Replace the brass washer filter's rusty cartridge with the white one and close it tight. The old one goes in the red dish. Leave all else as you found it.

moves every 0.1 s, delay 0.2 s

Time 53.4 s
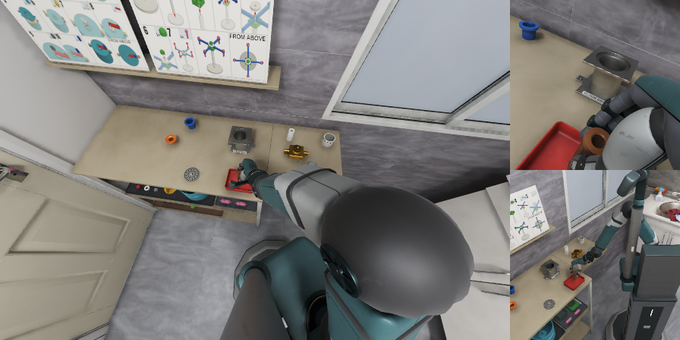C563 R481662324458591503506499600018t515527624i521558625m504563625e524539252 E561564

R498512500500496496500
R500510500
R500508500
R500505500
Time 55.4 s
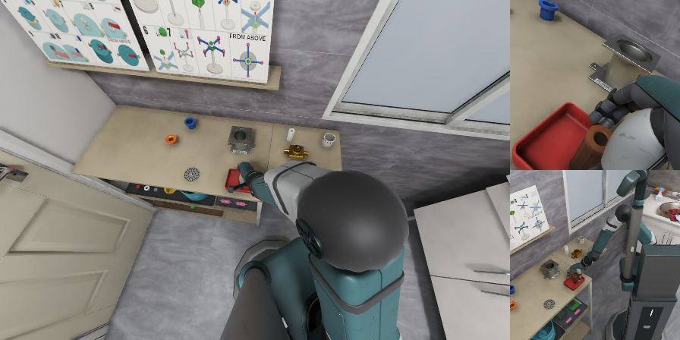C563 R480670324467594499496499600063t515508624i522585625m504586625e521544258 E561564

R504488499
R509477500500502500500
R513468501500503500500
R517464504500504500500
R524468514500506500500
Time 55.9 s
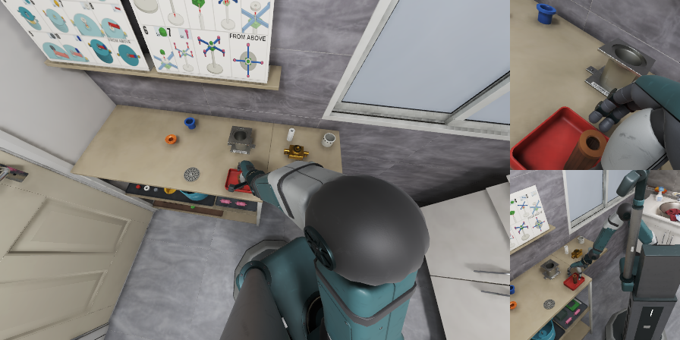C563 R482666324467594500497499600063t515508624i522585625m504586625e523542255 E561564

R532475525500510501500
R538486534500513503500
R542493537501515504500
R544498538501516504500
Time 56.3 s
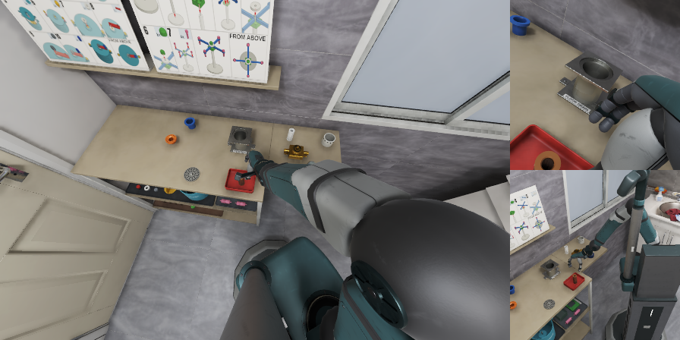C563 R491653330466594503506499600063t515508624i522585625m504586625e530536248 E561564

R545500538502515504500
R545501538502515504500
R546501538502515505500
R545501538502514505500
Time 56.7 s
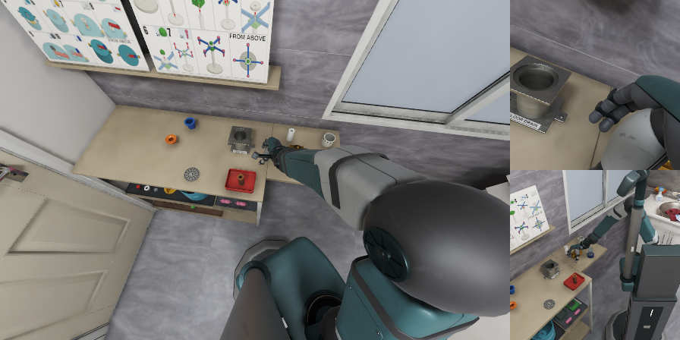C563 R508651345462592512527499596063t515508624i522585625m504586625e535538253 E561564

R545501538502514504500
R545501538502513504500
R545502537503513504500
R543506536503511504500
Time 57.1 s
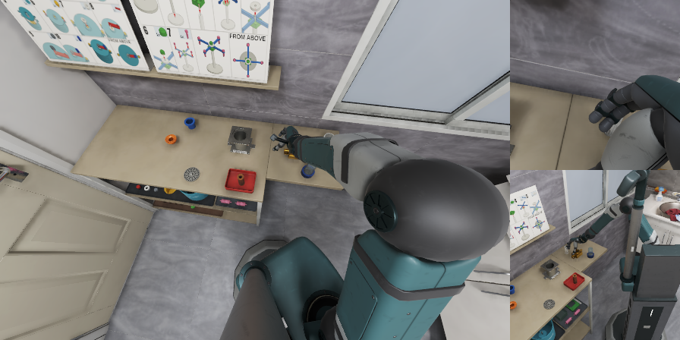C563 R525651361459589522546500589063t515508624i522585625m504586625e540543261 E561564

R539511533502510503500
R533515528502507502500
R526517521501505501500
R516511511501503500500
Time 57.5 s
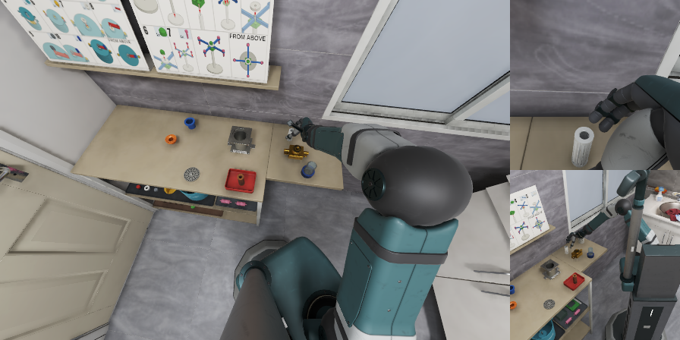C563 R542653376458586531560501580063t515508624i522585625m504586625e546550270 E561564

R507504504
hold
hold
hold
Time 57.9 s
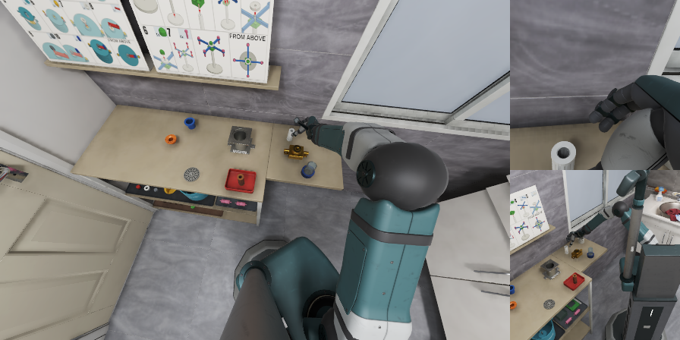C563 R549658382459585534564500577063t515508624i522585625m504586625e549556275 E561564

hold
R496507502500499500500t500505500i500494500m500495500
R493514505
R490520507500499500500t500505500i500495500m500495500
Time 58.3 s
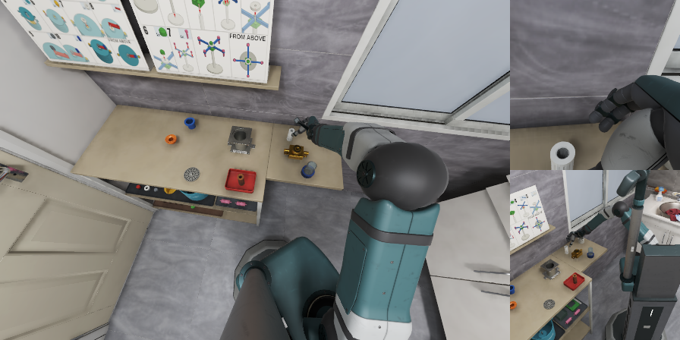C563 R549658382459585534564500577063t515508624i522585625m504586625e549556275 E561564

R490520507500498500500t500504500i500495500m500495500
R491518506t500504500i500495500m500495500
R493514506500499500500t500504500i500495500m500495500
R495509503t500504500i500495500m500495500
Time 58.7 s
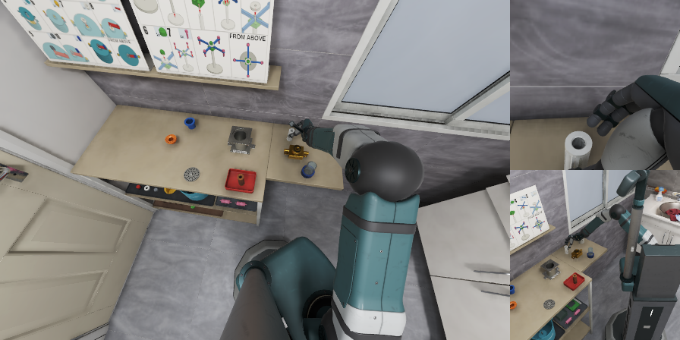C563 R545666385458585533562500579049t515514624i521578625m504579625e548561279 E561564

Rt500504500i500496500m500495500
Rt500504500i500496500m500495500
Rt500504500i500496500m500495500
Rt500504500i500496500m500495500
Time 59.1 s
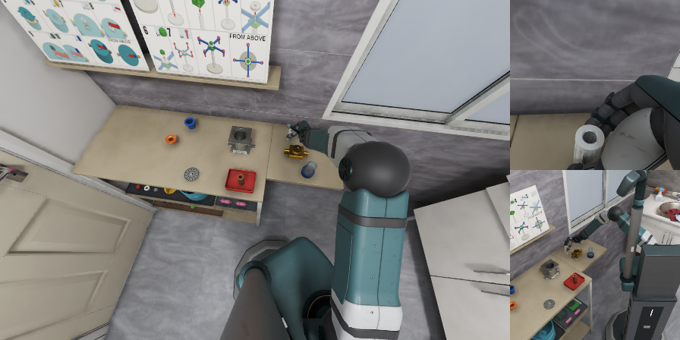C563 R543669386458585532561500579039t516518624i521572625m504572625e547564282 E561564

Rt499505500i500496500m500495500
Rt499505500i500496500m500495500
Rt500505500i500496500m500495500
Rt500505500i500496500m500495500
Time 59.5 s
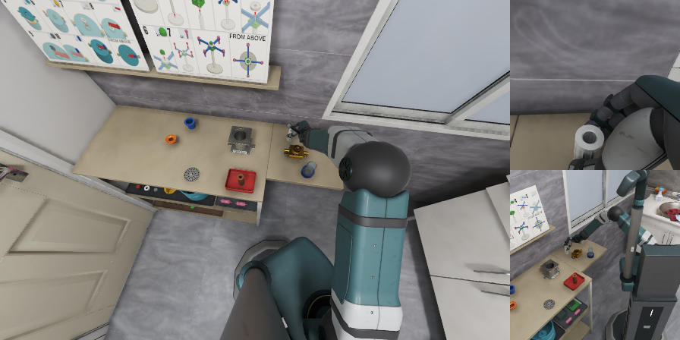C563 R543669386458585532561500579028t515523625i521567625m504566625e547564282 E561564

Rt500500499i500496500m500500499
Rt500505499i500498500m500498499
Rt501515496i499494498m500495498
Rt502523494i499489496m500492498
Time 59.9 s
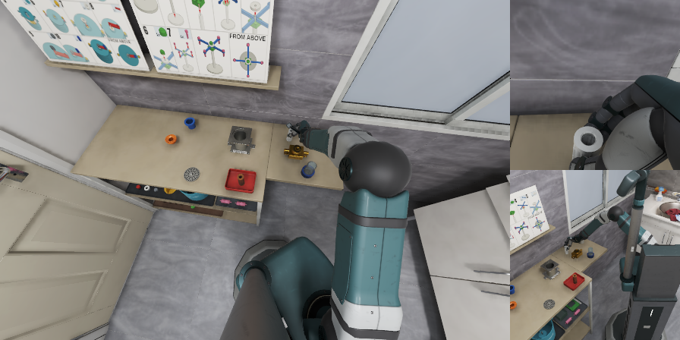C563 R543669386458585532561500579024t515525625i522563626m504564625e547564282 E561564

R500498500t502524492i499486495m501491497
R501487499i499485495
R501474497
R503465487m500490496
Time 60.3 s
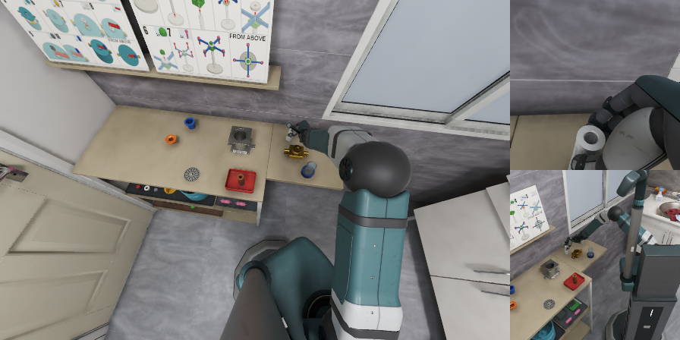C563 R543668386458585532561500579020t515528624i521563625m504563626e547564282 E561564

R506464477500500499500
R509470464499500498500
R510479457498500498500
R510488459
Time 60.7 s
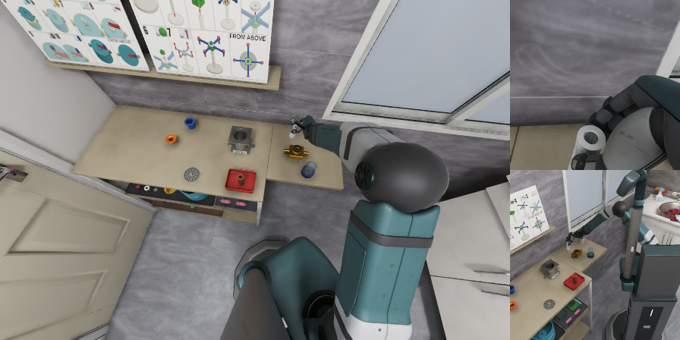C563 R545655380459585533561499579020t515528624i521563625m503563625e547554274 E561564

R507494468498501499500
R504498482
hold
hold
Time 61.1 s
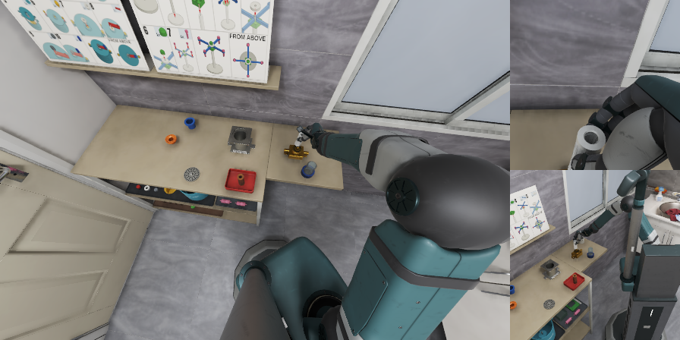C563 R549650364461587531562500578020t515528624i521563625m503563625e548544263 E561564

hold
hold
R500504500499497497500
R500508501499494494500
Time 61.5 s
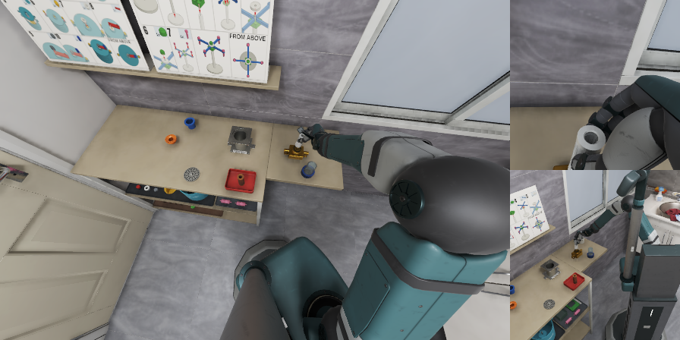C563 R549650364461587531562500578020t515528624i521563625m503563625e549543262 E561564

R500512502499495495500
R500513501
R500513500
R500512499
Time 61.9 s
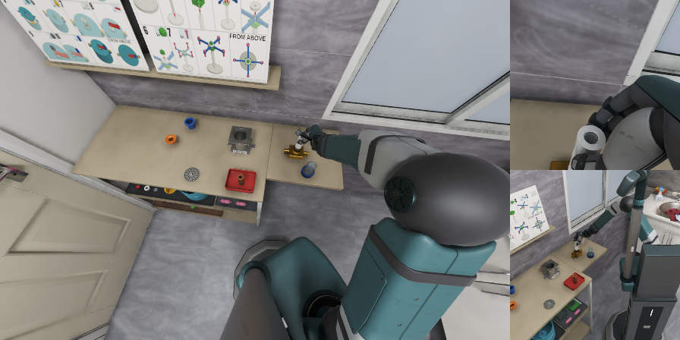C563 R549654364464589527557498582020t515528624i521563625m503563625e549545264 E561564

R500511499
R500509500
R500510500
R500511500t500522493
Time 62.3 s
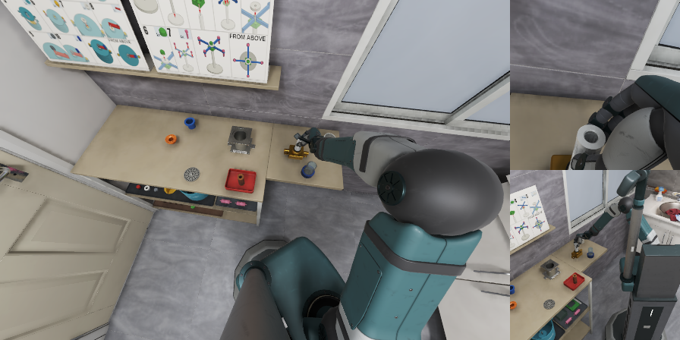C563 R549658364464589528557498582019t516528624i521563625m503563625e549547267 E561564

hold
Rt501523492i499486495m501492497
hold
hold
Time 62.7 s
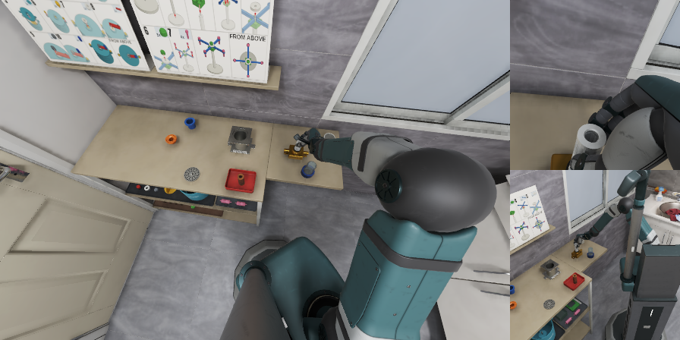C563 R549659365464589528557497582019t516528624i521562625m504562624e549548268 E561564

R500506500
R500503500
R500500500
R500498500
R499498500
hold
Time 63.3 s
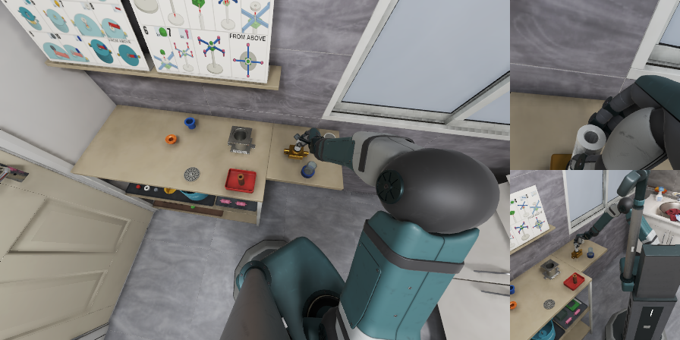C563 R549658364464589528557498582019t516527624i521562625m504562625e549547267 E561564

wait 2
Rt501512497i500493498m500496499
Rt501500500i500499500m500499500
Rt500498500i500502500m500502500
Rt500496500i500504500m500504500
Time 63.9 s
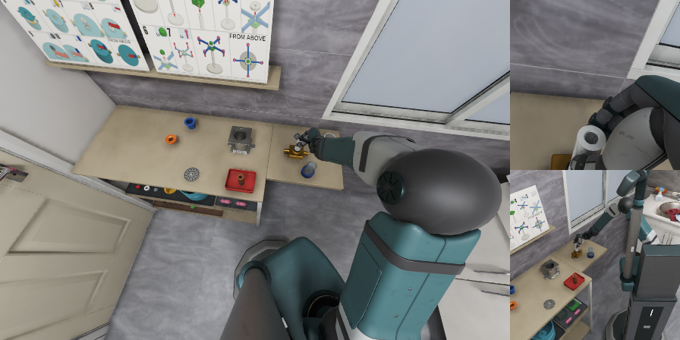C563 R549658364464589527557498582021t516527624i521563625m503562625e549547267 E561564

Rt500491500i500511500m500512500
Rt500479500i500523500m501521500
Rt500480500i500523500m501523500
Rt500487500
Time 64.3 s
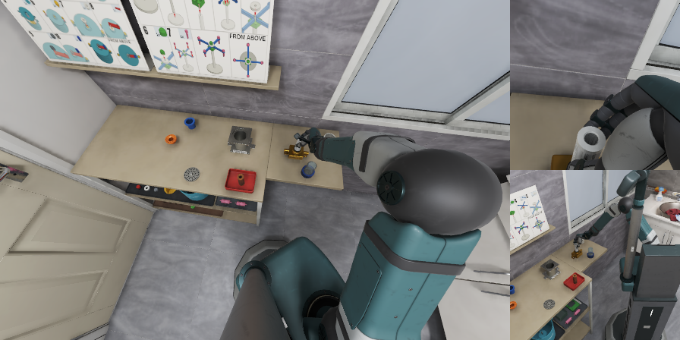C563 R549658364464589527557498582037t515519624i521571625m503571625e549547266 E561564

hold
hold
hold
hold
R503494498
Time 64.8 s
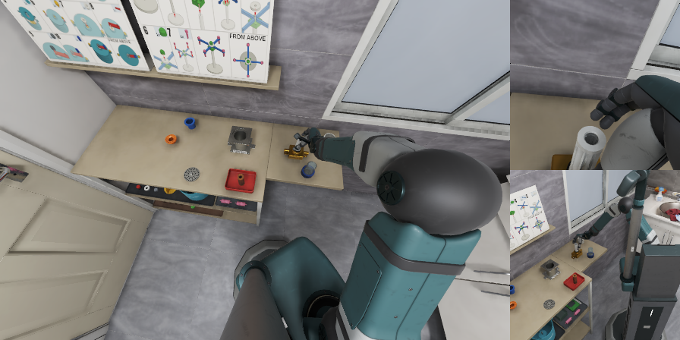C563 R549658364464589527557498582073t515502624i521591625m504591625e549547266 E561564

R506485495
R509476492500501500500
R512471490500502500500
R514474483500504501500
R517481471500506502500
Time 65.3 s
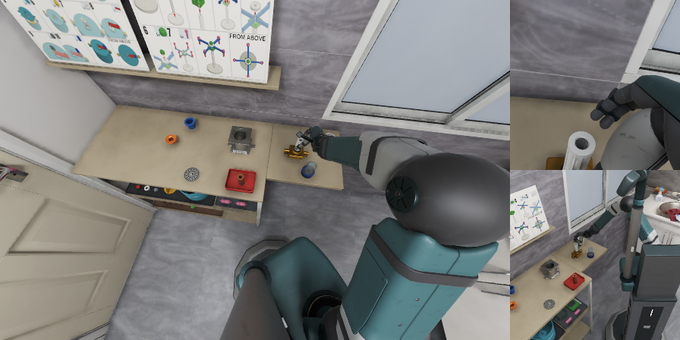C563 R551653362465589528558498581073t515502624i521591625m504591625e549544263 E561564

R519489461501507503500
R519496456501508503500
R518505456501509503500
R517513458501508503500
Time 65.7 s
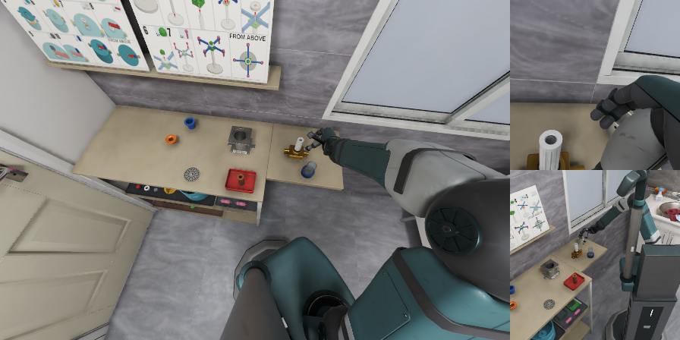C563 R557644352465588531564498576073t515502624i521591625m504591625e550536251 E561564

R515518464500507502500
R512520472500505501500
R508517482
R504509492
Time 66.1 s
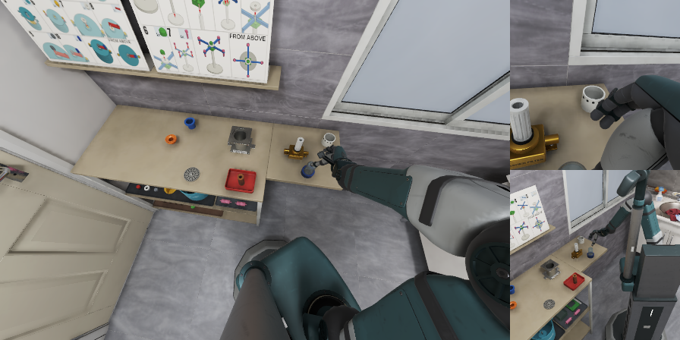C563 R564648335465586537573500569073t515502624i521591625m504591625e552533244 E561564

hold
R501500500500500500500
hold
hold
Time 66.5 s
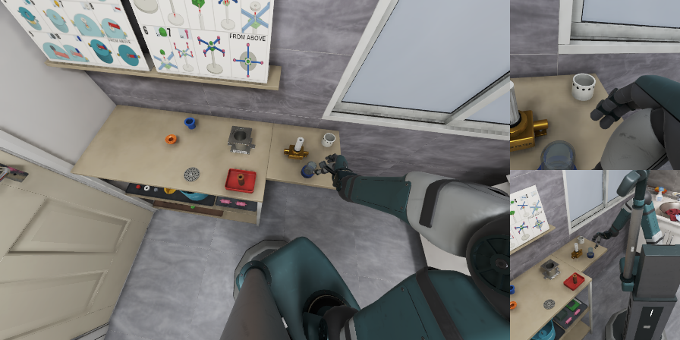C563 R566653331466586538575500567073t515502624i521591625m504591625e553534245 E561564

hold
R496509504500499500500t500505500i500495500m500495500
R492519508500498500500
R490526511500497500500t500505500i500495500m500495500
R489526512500497500500t500504500i500495500m500495500
R490524510500497500500t500504500i500495500m500495500
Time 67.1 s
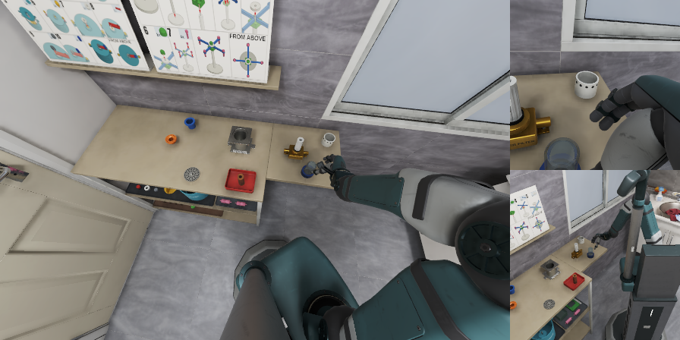C563 R564656332466586537574500568066t516506624i521587625m504587625e553536249 E561564

R492521509500498500500t500504500i500495500m500495500
R495513505t499504500i500495500m500495500
Rt499504500i500495500m500495500
Rt500504500i500495500m500495500
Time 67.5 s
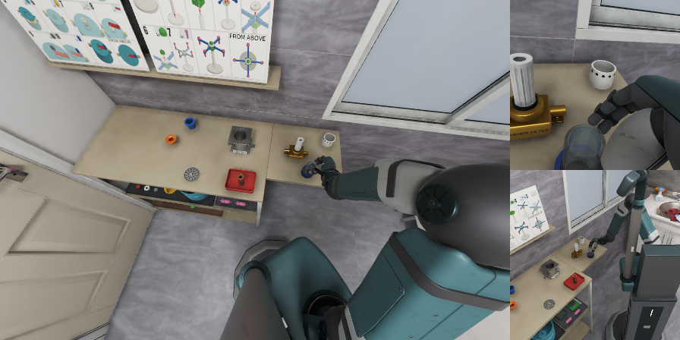C563 R561666336464586536571500571056t516510624i521581625m504581625e554542260 E561564

R500499500500500500500t500504500i500495500m500495500
Rt500504500i500495500m500495500
Rt500504500i500495500m500495500
Rt500505500i500495500m500495500
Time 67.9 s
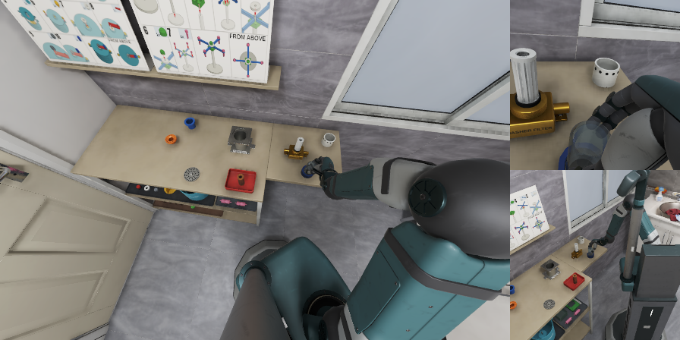C563 R560668337464586536571500571045t515515624i521575625m505575625e554543261 E561564

Rt500500499i500495500m500499500
Rt500502500i500499500m500499500
Rt501510499i500496499m500497499
Rt501518497i500492498m500495498
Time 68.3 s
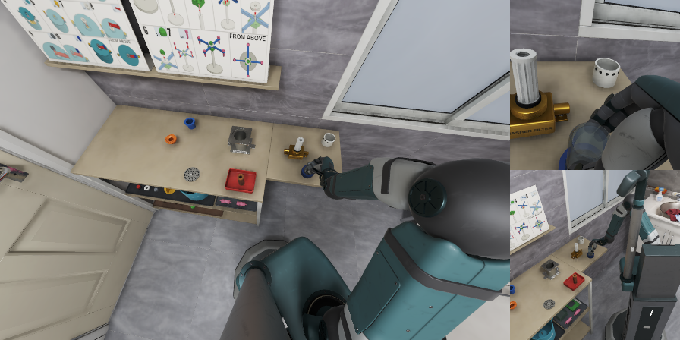C563 R560667337464586535571500571038t515517624i521570626m504571626e554543261 E561564

Rt501521496i500488497m500493498
hold
R500499500t501520495i499486496m500491497
R500493500
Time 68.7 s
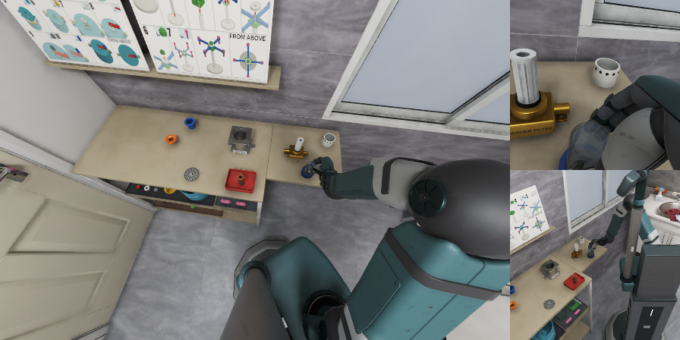C563 R560667337464586535571500571036t515519624i521569625m504571625e554543261 E561564

R500485500
R500476499
R500469499
R500461500
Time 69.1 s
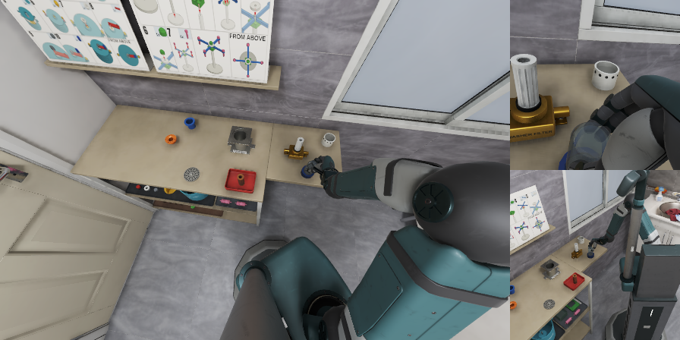C563 R560665337464586536571500571035t515519624i521569625m504570625e553541259 E561564

R500455501
R499451502
R498452504500499500500
R494459513500498500500
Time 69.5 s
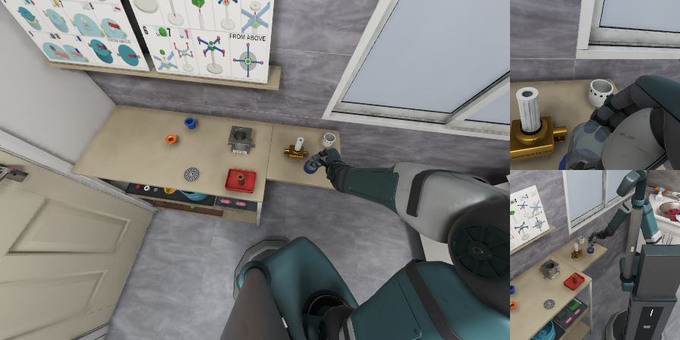C563 R560650337464586536571500571035t515519624i521569625m504570625e551534246 E561564

R490469524500497500500
R486483533500496500500
R484493537500495500500
R484499538500496500500
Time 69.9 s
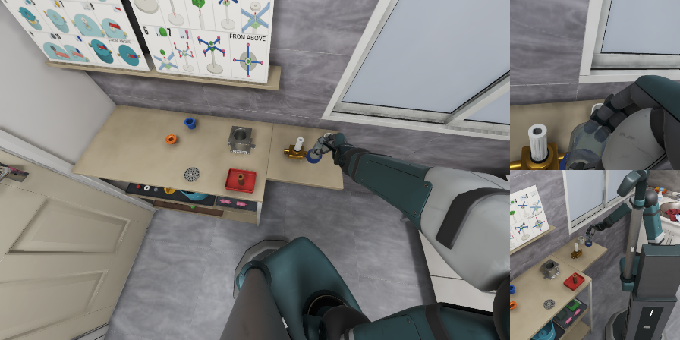C563 R558633342463586535569500572035t515519624i521569625m504570625e548530237 E561564

R484501537500496500500
R487501531501497500500
R490501524501498500500
R494500513
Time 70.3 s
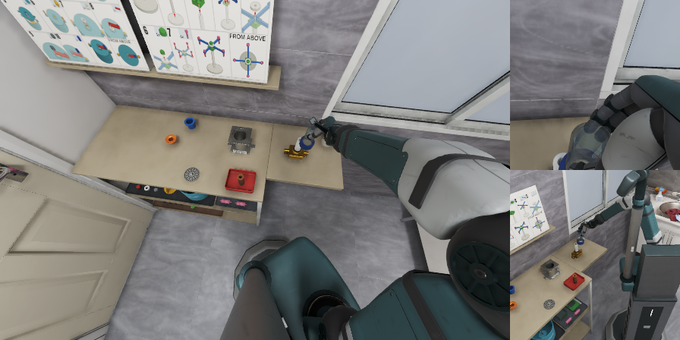C563 R552631357461587532564501577035t515519624i521569625m504570625e548534247 E561564

hold
hold
hold
hold
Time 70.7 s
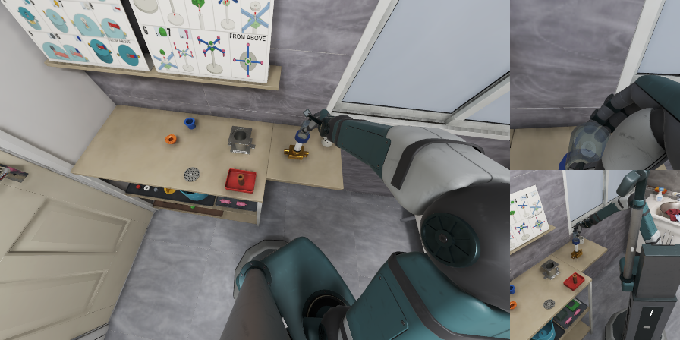C563 R549632364461586531563500578035t515519624i521569625m504570625e548536251 E561564

R500507500500500500500
R501515501
R501521501
R501524501
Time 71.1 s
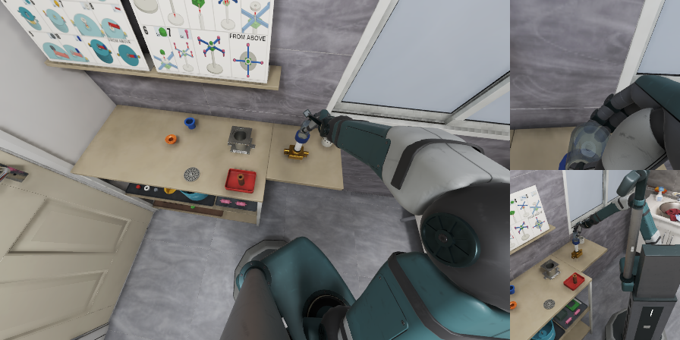C563 R549632364461586532563500578035t515519624i521569625m504570625e548537252 E561564

R500527499
R500529499
R500526500
R501522500
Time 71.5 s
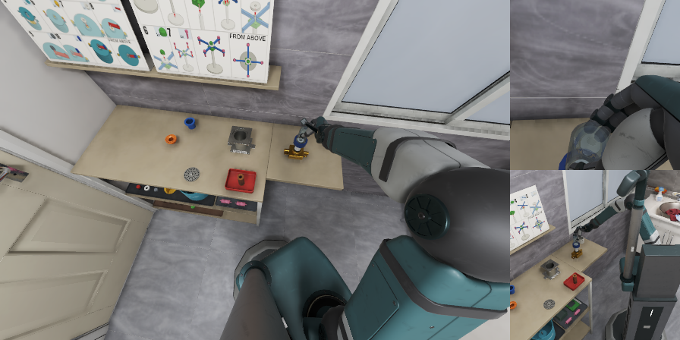C563 R549642364461586531563500578035t515519624i521569625m504570625e548540258 E561564

R501516500
R501512499
R500509499
R500508500
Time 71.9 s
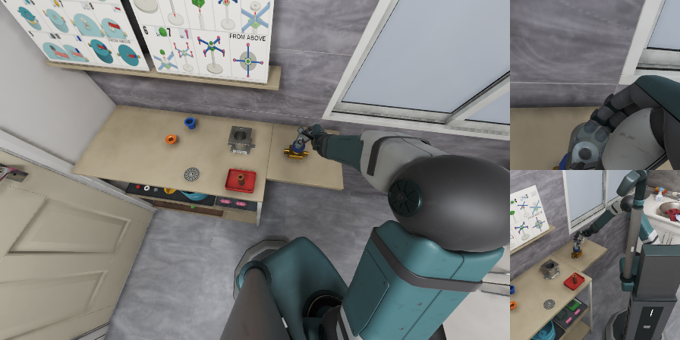C563 R549652364461586532563500578035t515519624i521569625m504570625e549544263 E561564

R500508500
R500509500
hold
R500502500
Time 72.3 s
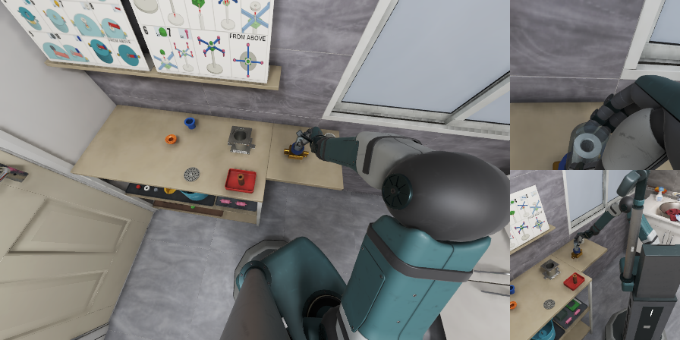C563 R549655364461586532563500578035t515519624i521569625m504570625e549546265 E561564

hold
hold
Rt498497500i500506500m500507500
Rt496485500i499510501m500508501
Rt495486501i499510501m500510502
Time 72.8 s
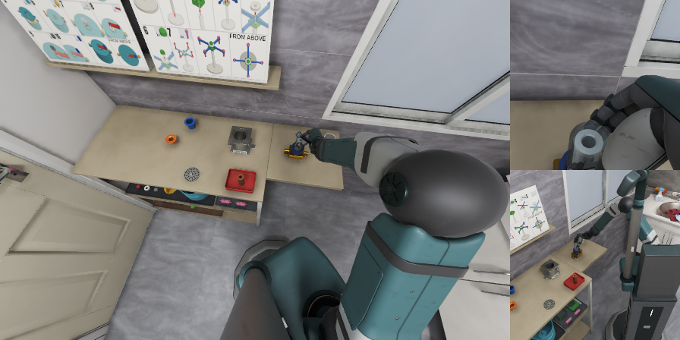C563 R549657364461586532563500578035t515519624i521569625m504570625e549546266 E561564

Rt496484500i500510501m500510502
Rt497487499i500511500m500510501
Rt498487498i500511500m500511501
Rt498489498i500511499m500511500
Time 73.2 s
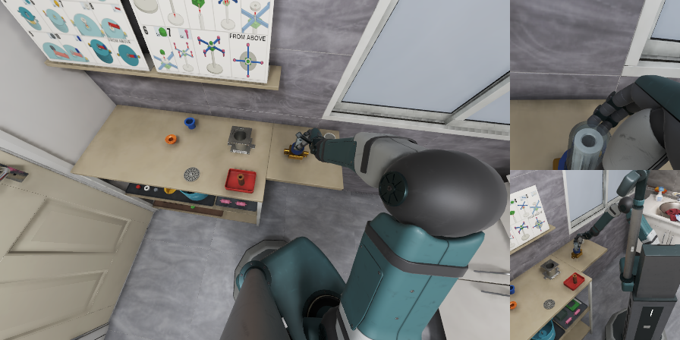C563 R549657364461586532563500578065t510502625i521581626m504583627e549547266 E561564

Rt498490498i501511499m500511500
Rt498490497i501510498m500511499
Rt499490496i501507499m500511499
Rt499492496i500505499m500511498
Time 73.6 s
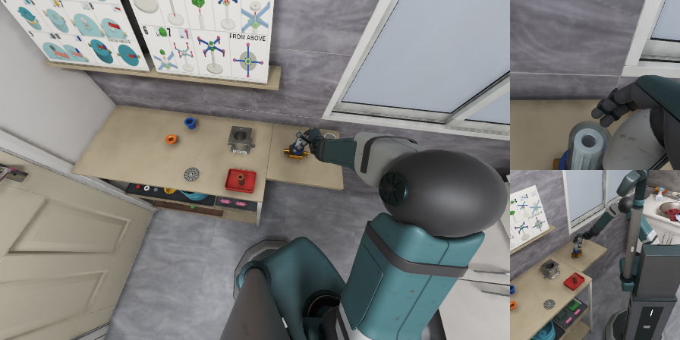C563 R549657364461586532563500578094t508488622i521596625m504597627e549547266 E561564

Rt499494497m500511498
R500500500499498498500i500506499m500509498
R497499502492484486500i500506499
R494498503485469474500i500506498
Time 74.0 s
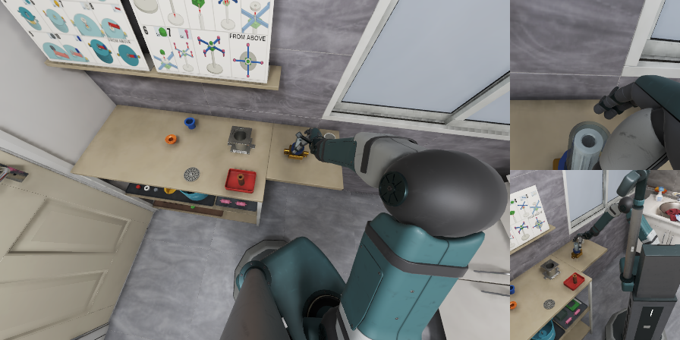C563 R549657364461586531563500578096t506478618i521603624m504611625e549546266 E561564

R493499503481459469500i500506498
R494501502481456470500
R495503502482454472500
R496503501484452474500
